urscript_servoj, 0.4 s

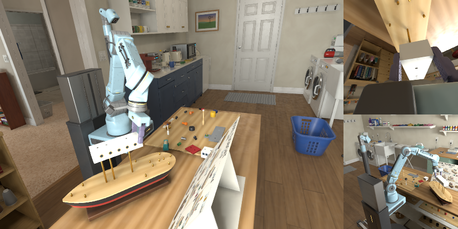R joints 24 25 -17 94 -27 72 -111, 443 -339 1066, -13 -20 -97, 81 -58 1, 53. Torso joints 506. Base. Camera 840 -836 1390, -40 83 -39, 91 41 -6
servoj([0.4163, 0.4403, -0.3054, 1.6337, -0.4741, 1.2503, -1.9289])
rq_move(67)
set_torso([0.506])
set_base([0.000, 0.000, 0.0000])

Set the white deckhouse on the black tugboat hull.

servoj([0.4079, 0.4438, -0.3055, 1.6535, -0.4800, 1.2285, -1.9134])
rq_move(101)
